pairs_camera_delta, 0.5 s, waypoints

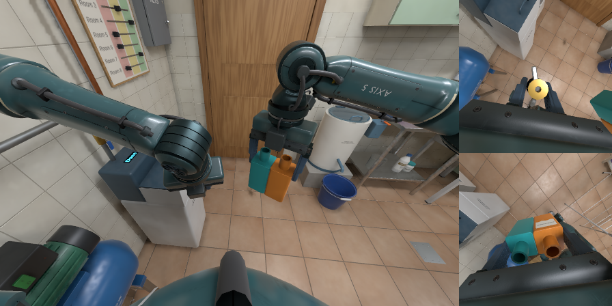R 103 30 363, 0 77 63, 83 35 -43, 95. L -77 85 396, -8 45 89, 98 -12 15, 33. Base. Head 1 39. Camera 576, 0 -78 -63

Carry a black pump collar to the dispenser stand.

R: position x=+1 y=-1 z=+1 rotation rx=-0.2 ry=+0.0 rz=+0.1 grip=-4 | L: position x=+0 y=+0 z=+1 rotation rx=-0.1 ry=+0.0 rz=+0.0 grip=-9 | base forward=+81 left=-8 turn_left=-7.5
